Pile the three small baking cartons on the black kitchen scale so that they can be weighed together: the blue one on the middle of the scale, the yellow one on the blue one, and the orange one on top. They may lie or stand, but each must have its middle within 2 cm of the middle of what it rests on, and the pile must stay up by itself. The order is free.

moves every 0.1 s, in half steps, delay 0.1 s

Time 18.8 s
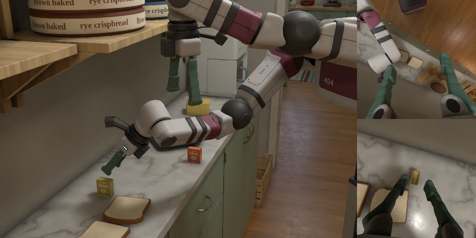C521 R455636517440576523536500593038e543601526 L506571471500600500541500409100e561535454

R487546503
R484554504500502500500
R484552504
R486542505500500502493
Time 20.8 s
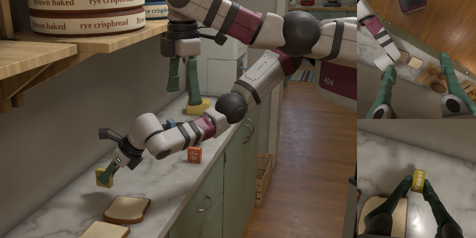C521 R450643518440577524537500593021e540596526 L506571471500600500541500409100e561535454

R500488500
hold
hold
hold
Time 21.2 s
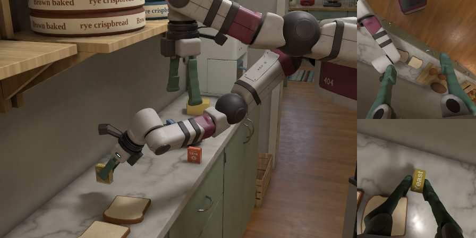C521 R450641518440577524537500593021e540596526 L506571471500600500541500409100e561535454

R504496516500504500500
R509496531500508500500
R515494549500510500500
R520492567500514500500
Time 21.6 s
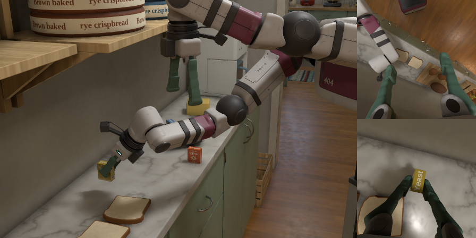C521 R451641523441577526541500591021e540598528 L506571470500600500541500409100e561535454

R527492583500518500500
R532490593500520500500
R536488596500522500500
R536488596498522500500
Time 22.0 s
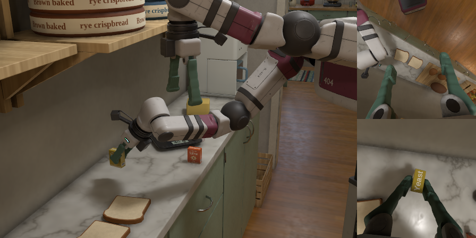C521 R458638541445577533552501585021e544606539 L506571471500600500541500409100e561535454

R536486596498522500500
R538484596500520500500
R538484594500520500500
R538486594500520500500
